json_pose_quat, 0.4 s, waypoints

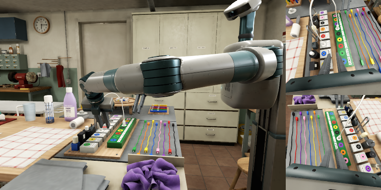R 608 -140 108, 19 53 -83, 94 -33 0, 22. L 710 148 107, 2 -55 -83, -100 -2 0, 22. Base. Camera 405 964 387, 14 -98 -16, -99 -15 0
{"right": {"position": [0.608, -0.140, 0.108], "rotation": [0.169, -0.779, -0.554, -0.240], "gripper": 0.022}, "left": {"position": [0.710, 0.148, 0.107], "rotation": [0.201, 0.684, -0.669, 0.209], "gripper": 0.022}, "base": [0.000, 0.000, 0.000]}

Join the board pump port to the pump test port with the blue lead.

{"right": {"position": [0.560, -0.169, 0.098], "rotation": [0.030, -0.771, -0.635, -0.037]}, "left": {"position": [0.620, 0.184, 0.096], "rotation": [0.033, 0.713, -0.700, 0.030]}}
